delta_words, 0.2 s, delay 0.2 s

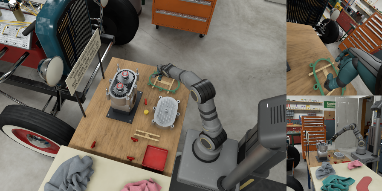R 101 1155 941, -14 99 4, -9 -5 99, 25, tips 13 13 90, 13 66 91, 5 36 63. Base. Camera 2028, 1 83 56, 100 -1 0

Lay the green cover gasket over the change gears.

R right 24 down 80 near 1 tipnear 2 cw 20 tipleft 1t500500501i500500499m500500500 B500500500
